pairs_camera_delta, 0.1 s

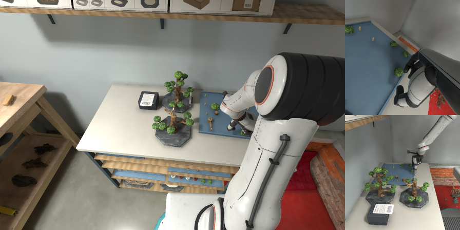R 378 84 875, -2 57 82, 100 -2 4, 29, tips 22 31 156, 23 102 158, 9 62 106, -14 57 94, -30 55 85. Base. Camera 786, 0 -65 -76

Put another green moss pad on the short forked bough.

position x=+32 y=+6 z=+14 rotation rx=+0.9 ry=+3.7 rz=+2.8 grip=-1 thumb thumb_x=+0 thumb_y=+0 thumb_z=+0 index index_x=+0 index_y=+0 index_z=+0 middle middle_x=+0 middle_y=+0 middle_z=-1 ring ring_x=+0 ring_y=+0 ring_z=+0 little little_x=+0 little_y=+0 little_z=+0
